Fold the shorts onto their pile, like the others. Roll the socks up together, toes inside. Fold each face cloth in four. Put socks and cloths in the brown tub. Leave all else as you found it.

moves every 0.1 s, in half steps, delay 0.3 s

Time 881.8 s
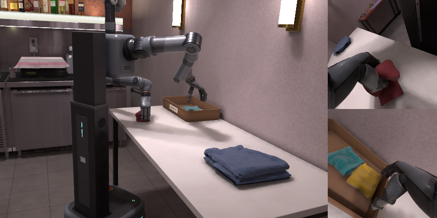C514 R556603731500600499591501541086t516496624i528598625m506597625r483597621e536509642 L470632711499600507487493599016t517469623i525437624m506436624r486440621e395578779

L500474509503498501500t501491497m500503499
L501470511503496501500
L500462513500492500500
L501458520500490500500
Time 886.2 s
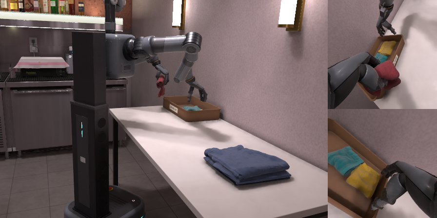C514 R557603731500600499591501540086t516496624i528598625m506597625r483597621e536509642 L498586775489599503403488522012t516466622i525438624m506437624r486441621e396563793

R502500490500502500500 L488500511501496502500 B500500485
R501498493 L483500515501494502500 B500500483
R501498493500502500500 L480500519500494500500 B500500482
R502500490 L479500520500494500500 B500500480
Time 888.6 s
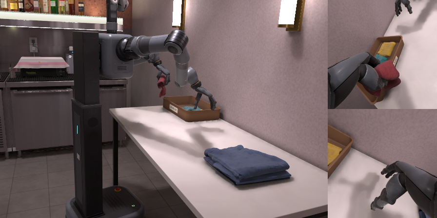C514 R563603679499600500600501507086t516496624i528598625m506597625r483597621e513508603 L500586773488599503404488524012t516466622i525438624m506437624r486441621e400563803

R501500511 L495500507500498500500
R500500509500498500500 L496500504
R501500506 L495500503500498500500
hold
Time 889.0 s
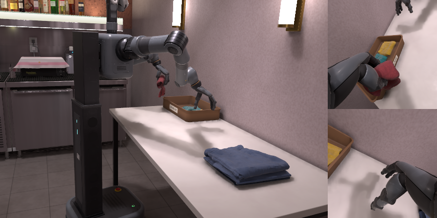C514 R563602679499600500600501507086t516496624i528598625m506597625r483597621e513508602 L498586775488599503403488523012t516466622i525438624m506437624r486441621e398562803

hold
hold
hold
L515500521500488500500
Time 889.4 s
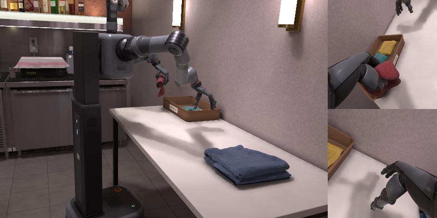C514 R563603680499600500600501508086t516496624i528598625m506597625r483597621e514509603 L498586775488599503403488522012t516466622i525438624m506437624r486441621e397562803

L532500542500478500500
L540500549500474500500
L539500547500472500500
L538500544500472500500
L538500539502474499500
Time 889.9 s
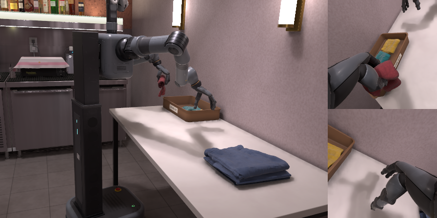C514 R563602680499600500600501508086t516496624i528598625m506597625r483597621e514509603 L500586778488599502402488516012t516466622i525438624m506437624r486441621e399562803

L539500537502474499500
L540500531500474500500
L542504530500476500500
L544506529502478499500
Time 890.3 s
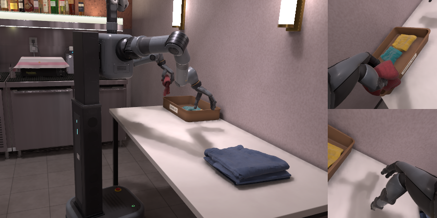C514 R563603680499600500600501508086t516496624i528598625m506597625r483597621e514509603 L509586789488599499401488494012t516466622i525438624m506437624r486441621e406562803

L546512529502480499500
L545518527500482500500t502492498
L535522520499484498500
L525524514501486497500
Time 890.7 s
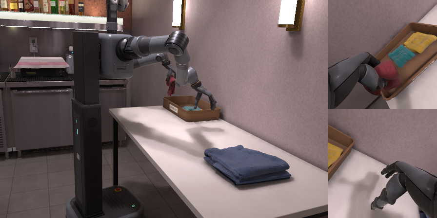C514 R563603680499600500600501508086t516496624i528598625m506597625r483597621e514509603 L519587796488599497404487476012t516466622i525438624m506437624r486441621e414562802

L513530507502490499500
L503534501
L498542501
L498548501
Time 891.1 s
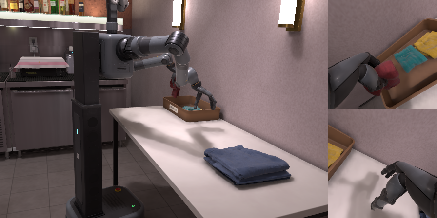C514 R563603680499600500600501508086t516496624i528598625m506597625r483597621e514509603 L527592801488599495407487464012t516466623i525439624m506437624r486441621e421562799

L497552499
L499548498
L500542500
L500536500
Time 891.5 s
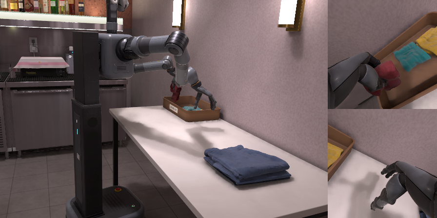C514 R563603680499600500600501508086t516496624i528598625m506597625r483597621e514509603 L527601801488599495408487462012t516466623i525439624m506437624r486441621e421565798

L504532503
L508528503
L513524504
L516522505
